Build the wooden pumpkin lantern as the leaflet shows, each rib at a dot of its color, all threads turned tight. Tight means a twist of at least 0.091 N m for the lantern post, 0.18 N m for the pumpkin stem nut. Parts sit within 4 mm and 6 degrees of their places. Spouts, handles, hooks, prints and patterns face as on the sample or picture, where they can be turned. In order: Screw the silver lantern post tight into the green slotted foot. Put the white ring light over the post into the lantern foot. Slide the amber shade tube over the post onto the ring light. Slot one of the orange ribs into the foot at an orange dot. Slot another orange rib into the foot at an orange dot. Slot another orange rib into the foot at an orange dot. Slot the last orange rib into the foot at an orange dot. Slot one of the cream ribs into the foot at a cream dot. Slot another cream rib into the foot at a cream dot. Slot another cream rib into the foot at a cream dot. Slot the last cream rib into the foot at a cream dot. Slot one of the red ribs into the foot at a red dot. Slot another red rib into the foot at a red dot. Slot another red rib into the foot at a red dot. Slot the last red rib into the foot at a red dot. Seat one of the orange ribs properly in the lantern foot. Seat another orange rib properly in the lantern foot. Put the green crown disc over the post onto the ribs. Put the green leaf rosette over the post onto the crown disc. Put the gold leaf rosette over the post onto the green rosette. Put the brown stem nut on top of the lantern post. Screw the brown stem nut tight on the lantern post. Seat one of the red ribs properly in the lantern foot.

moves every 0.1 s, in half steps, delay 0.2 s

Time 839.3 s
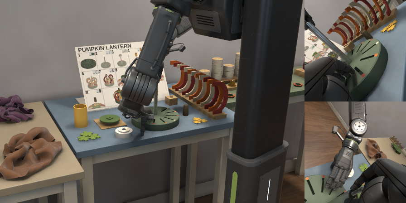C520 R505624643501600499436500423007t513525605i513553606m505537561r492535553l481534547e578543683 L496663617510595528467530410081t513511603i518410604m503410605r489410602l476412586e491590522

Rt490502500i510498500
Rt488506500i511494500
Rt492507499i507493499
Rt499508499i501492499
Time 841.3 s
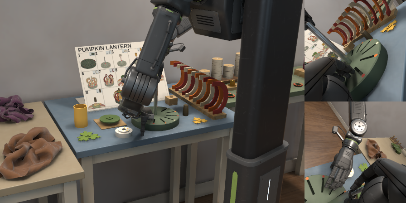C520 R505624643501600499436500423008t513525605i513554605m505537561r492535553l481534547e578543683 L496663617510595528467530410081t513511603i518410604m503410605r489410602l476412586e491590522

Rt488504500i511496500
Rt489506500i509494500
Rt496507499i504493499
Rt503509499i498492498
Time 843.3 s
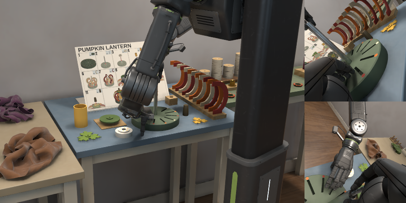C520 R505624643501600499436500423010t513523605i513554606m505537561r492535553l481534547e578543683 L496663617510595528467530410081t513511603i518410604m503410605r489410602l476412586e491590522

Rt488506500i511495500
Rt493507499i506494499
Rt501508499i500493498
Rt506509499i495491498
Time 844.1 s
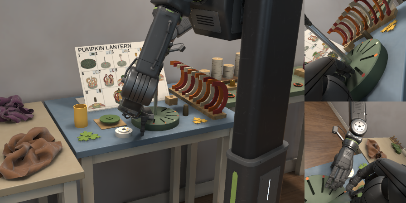C520 R505624643501600499436500423000t503532604i522547605m505537561r492535553l481534547e578543683 L496663617510595528467530410081t513511603i518410604m504410605r489410602l476412586e491590522

Rt508505498i496495497
Rt509506498
Rt509506498i496494497
Ri496493498
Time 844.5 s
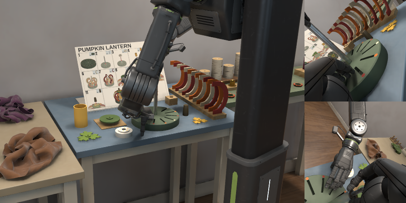C520 R505624643501600499436500423001t506529604i519549605m505537561r492535553l481534547e578543683 L496663617510595528467530410081t513511603i518410604m504410605r489410602l476412586e491590522

Rt507508498
Rt506508497
Rt503498500i499502500
Rt502495500i499505500
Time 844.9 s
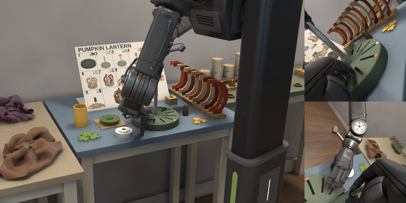C520 R505624643501600499436500423004t511527605i513551606m505537561r492535553l481534547e578543683 L496663617510595528467530410081t513511603i518410604m504410605r489410602l476412586e491590522

Rt501495500i500504500
Rt496497500i504502500
Rt490501500i509499500
Rt487505500i511496500
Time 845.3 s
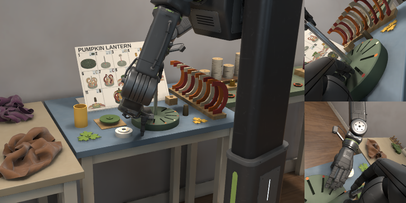C520 R505624643501600499436500423010t513524605i513555606m505537561r492535553l481534547e578543683 L496663617510595528467530410081t513511603i518410604m504410605r489410602l476412586e491590522

Rt491507499i508494499
Rt498508499i503493499
Rt505509499i498491498
Rt508509499i495491498
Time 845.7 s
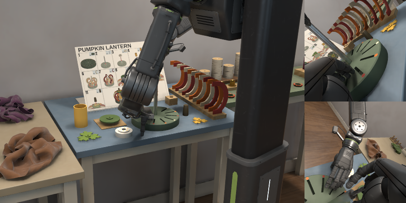C520 R505624643501600499436500423004t500528604i524551605m505537561r492535553l481534547e578543683 L496663617510595528467530410081t513511603i518410604m504410605r489410602l476412586e491590522

Rt508505500
Ri496495498
Rt507504499i496495498 Lm499514503
Rt508505499
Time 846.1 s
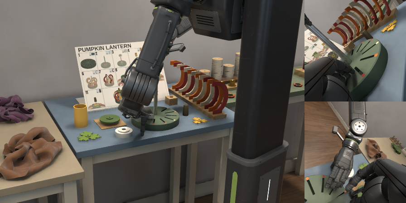C520 R505624643501600499436500423000t504531604i522547605m505537561r492535553l481534547e578543683 L496663617510595528467530410081t513511603i518410604m503410605r489410602l476412586e491590522

Rt509505498i496495497
Rt509506498i496494497
Rt509507497i496493497 Lm500515503
Ri497493497
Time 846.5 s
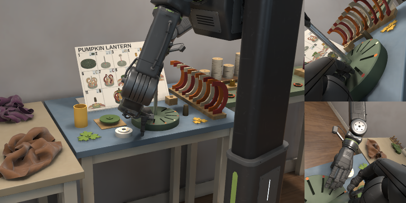C520 R505624643501600499436500423001t506529604i519549606m505537561r492535553l481534547e578543683 L496663617510595528467530410081t513511603i518410604m503410605r489410602l476412586e491590522

Rt507508497
Rt503499500i498501500
Rt502496500i498504500
Rt502495500i499505500 Lm500515502
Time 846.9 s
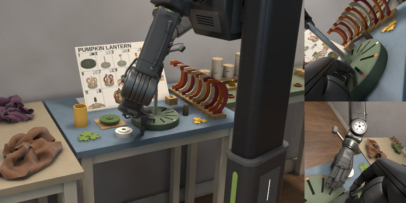C520 R505624643501600499436500423004t512527604i514551605m505537561r492535553l481534547e578543683 L496663617510595528467530410081t513511603i518410604m503410605r489410602l476412586e491590522

Rt498497500i502503500
Rt492500500i507501500
Rt488504500i511497500
Rt488506500i510494500
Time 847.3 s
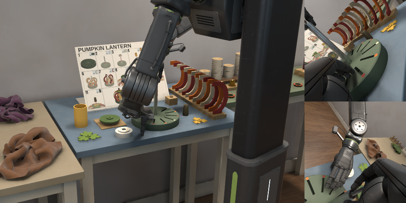C520 R505624643501600499436500423011t512523604i514555605m505537561r492535553l481534547e578543683 L496663617510595528467530410081t513511603i518410604m503410605r489410602l476412586e491590522

Rt495507500i505493500
Rt502508500i499492499
Rt507509499i495491498
Rt509506499i495493498
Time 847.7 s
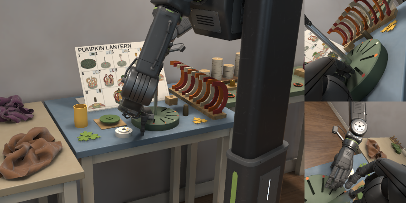C520 R505624643501600499436500423003t500528604i525550605m505537561r492535553l481534547e578543683 L496663617510595528467530410081t513511603i518410604m503410605r489410602l476412586e491590522

hold
Rt507504499
Rt507505499i496495498
Rt508505498i496495497
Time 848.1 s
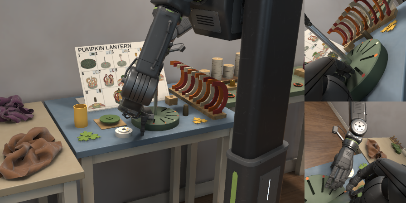C520 R505624643501600499436500423000t504531604i521547605m505537561r492535553l481534547e578543683 L496663617510595528467530410081t513511603i518410604m503410605r489410602l476412586e491590522

Rt509505498i495495497
Rt509506498i496494497
R500500500t508507498i496493498
Rt507508498
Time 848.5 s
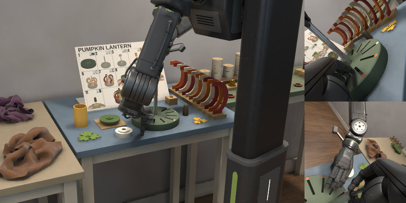C520 R505624643501600499436500423002t507528604i517550605m505537561r492535553l481534547e578543683 L496663617510595528467530410081t513511603i518410604m503410605r489410602l476412586e491590522

Rt503499500i498500500
Rt502497500i499503500
Rt502495500i500505500
Rt500496500
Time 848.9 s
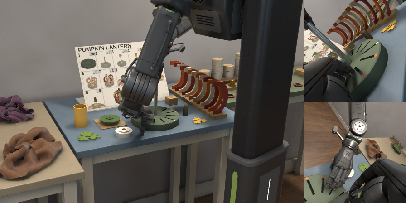C520 R505624643501600499436500423005t512526605i513552606m505537561r492535553l481534547e578543683 L496663617510595528467530410081t513511603i518410604m503410605r489410602l476412586e491590522

Rt494498500i505502500
Rt489502500i509498500
Rt488506500i511495500
Rt493507499i508494499
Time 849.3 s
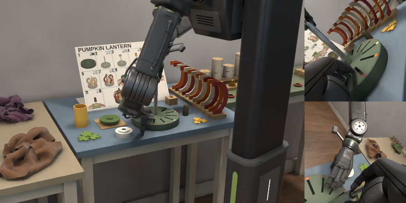C520 R505624643501600499436500423011t510522605i515556606m505537561r492535553l481534547e578543683 L496663617510595528467530410081t513511603i518410604m503410605r489410602l476412586e491590522

Rt500508499i502493499 Lm499514502
Rt505509499i496491498
Rt507509499i494490498
Rt507505500i496494499
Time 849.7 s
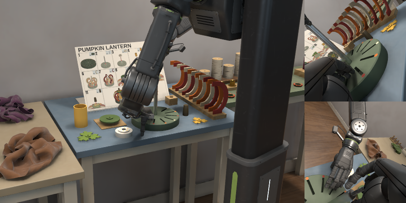C520 R505624643501600499436500423000t502530604i524548605m505537561r492535553l481534547e578543683 L496663617510595528467530410081t513511603i518410604m503410605r489410602l476412586e491590522

Rt507504499i497495498 Lm500514503
Rt508504499i497495498
Rt508505498i496495497
Rt509505498i496495497
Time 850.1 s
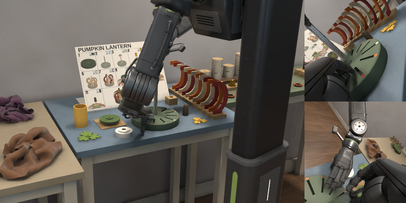C520 R505624643501600499436500423000t504531604i521547606m505537561r492535553l481534547e578543683 L496663617510595528467530410081t513511603i518410604m503410605r489410602l476412586e491590522

Rt509506498i496494497
Rt509507498i496494498
R502500501
Rt507509497
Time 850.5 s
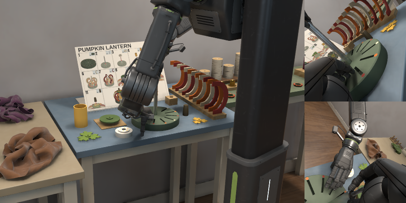C520 R505624643501600499436500423003t508528604i516550605m505537561r492535553l481534547e578543683 L496663617510595528467530410081t513511603i518410604m503410605r489410602l476412586e491590522

Rt503499500i499502500
Rt502496500i499504500
Rt501495500i499505500
Rt497497500i503503500 Lm500515502
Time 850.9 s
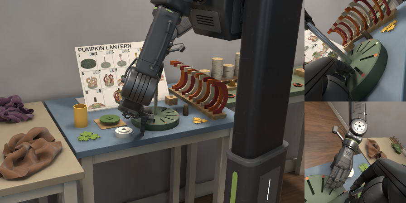C520 R505624643501600499436500423006t512526605i513552606m505537561r492535553l481534547e578543683 L496663617510595528467530410081t513511603i518410604m503410605r489410602l476412586e491590522

Rt491500500i508500500
Rt488504500i511496500
Rt490506500i510494500 Lm500515503
Rt497507499i504493499
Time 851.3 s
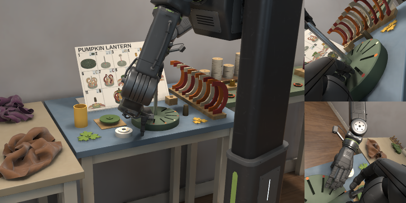C520 R505624643501600499436500423011t509523605i516555606m505537561r492535553l481534547e578543683 L496663617510595528467530410081t513511603i518410604m503410605r489410602l476412586e491590522

Rt504509499i498492498
Rt507510499i494490498
Rt508506500i495493499
Ri496495498
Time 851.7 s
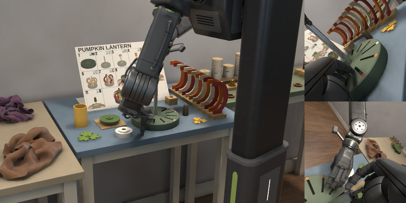C520 R505624643501600499436500423000t503531604i523547605m505537561r492535553l481534547e578543683 L496663617510595528467530410081t513511603i518410604m503410605r489410602l476412586e491590522

hold
Rt508505498i497495497
Rt508505498i496495497
Rt509506497i496494497
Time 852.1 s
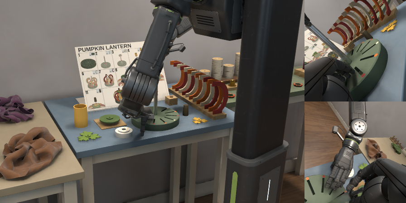C520 R505624643501600499436500423000t504531605i520548605m505537561r492535553l481534547e578543683 L496663617510595528467530410081t513511603i518410604m503410605r489410602l476412586e491590522

Rt509506498i496494498
Ri496493498
Rt507508498i498492498
Rt504499500i498501500
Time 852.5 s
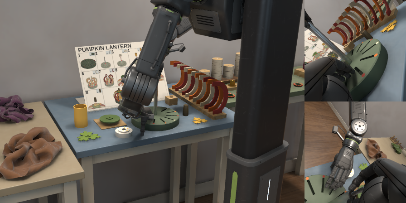C520 R505625643501600499436500423003t509528604i516551605m505537561r492535553l481534547e578543683 L496663617510595528467530410081t513511603i518410604m503410605r489410602l476412586e491590522

Rt503497500i499503500
Rt503495500i499505500
Rt499496499i501504499
Rt493499500i506501500
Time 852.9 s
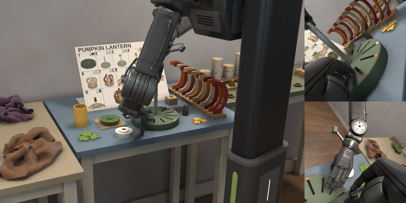C520 R505624643501600499436500423007t513525605i513553606m505537561r492535553l481534547e578543683 L496663617510595528467530410081t513511603i518410604m503410605r489410602l476412586e491590522

Rt488503500i510497500
Rt488506500i511495500 Lm500516502
Rt493507500i506494500
Rt501508499i500493499
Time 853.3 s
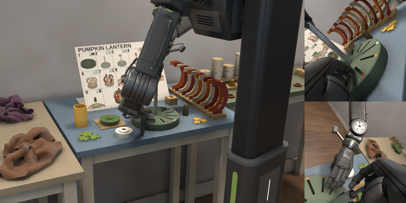C520 R505624643501600499436500423009t505524605i521554606m505537561r492535553l481534547e578543683 L496663617510595528467530410081t513511603i518410604m503410605r489410602l476412586e491590522

Rt507509499i496491498
Rt508509498i495491497
Rt507504499i496494498
Ri496495498 Lm500515502
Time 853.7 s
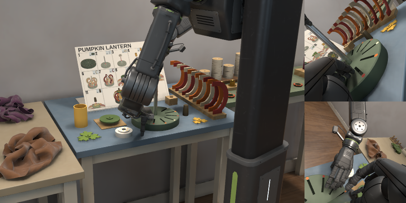C520 R505624643501600499436500423000t503532604i523547605m505537561r492535553l481534547e578543683 L496663617510595528467530410081t513511603i518410604m503411605r489410602l476412586e491590522

Rt507504499i496495498
Rt508504499i496495498
Rt510505499i496495498
Rt510505498i496494497
Rt511506498i496494497
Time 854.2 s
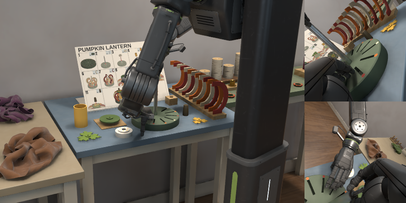C520 R505625643501600499436500423000t504531604i519548605m505537561r492535553l481534547e578543683 L496663617510595528467530410081t513511603i518410604m503410605r489410602l476412586e491590522

R502500501500500500500
Rt510507498i499493498
Rt507504499i500495499 Lm499515503
Rt507497500i500502500
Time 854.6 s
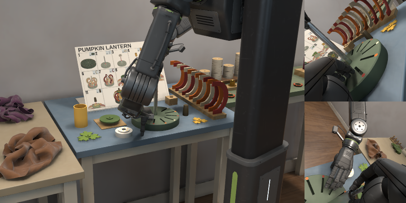C520 R505625643501600499436500423002t507529603i514550605m505537561r492535553l481534547e578544683 L496663617510595528467530410081t513511603i518410604m504410605r489410602l476412586e491590522

Rt507493501i499506500
hold
Rt502497500
hold
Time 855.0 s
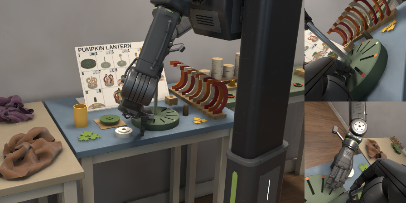C520 R505624643501600499436500423007t511526604i513553605m505537561r492535553l481534547e578543683 L496663617510595528467530410081t513511603i518410604m503410605r489410602l476412586e491590522

R500500500t498499500
Rt500500501
Rm500500501r500500501
Rt500500501r500499502l501499502 Lm500516502
Rm500500502
Ri500501501m500500501
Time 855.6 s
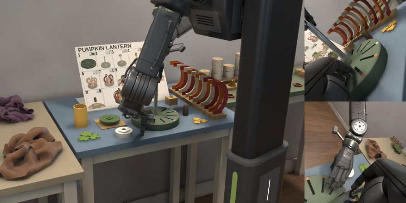C520 R505624643501600499436500423012t513522605i513556605m505537561r492534554l482534548e578543683 L496663617510595528467530410081t513511603i518410604m503410605r489410602l476412586e491590522

Rt499493501i499509502
Rt499482501i499517501l500500501
Rt500475500i500522500
Rt500475498i500520498 Lm500515503
Rt501483497i501516497
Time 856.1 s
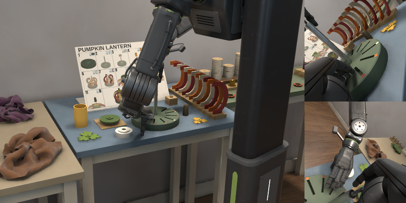C520 R505624643501600499436500423029t512512606i512568607m505537562r492534555l482533550e578543683 L496663617510595528467530410081t513511603i518410604m503410605r489410602l476412586e491590522

hold
hold
Rt500498499i500502499
Rt500499500i500499500
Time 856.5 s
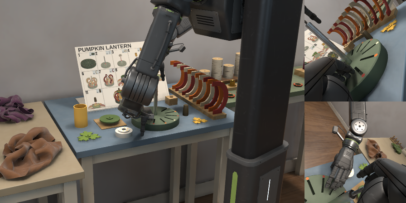C520 R505624643501600499436500423059t513491604i513588604m505537562r492534555l482533550e578543683 L496663617510595528467530410081t513511603i518410604m503410605r489410602l476412586e491590522

R502506501t500505501i500494501
R502514501t500509499i500491495
R502520501501500502500t500513495i500490491
R502524501t500513488i500492488
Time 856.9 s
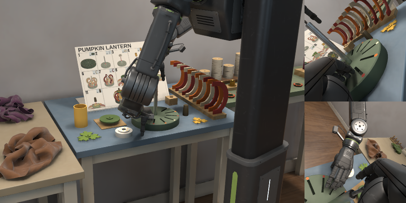C520 R505625643501600499436500423054t513492604i513582606m505537562r492534555l482533550e578544683 L496663617510595528467530410081t513511603i518410604m503410605r489410602l476412586e491590522

R502520501t500511488i501492489
R502514501t500511491i501490494
Rt501511496i501490497 Lm500516502
Rt501510498
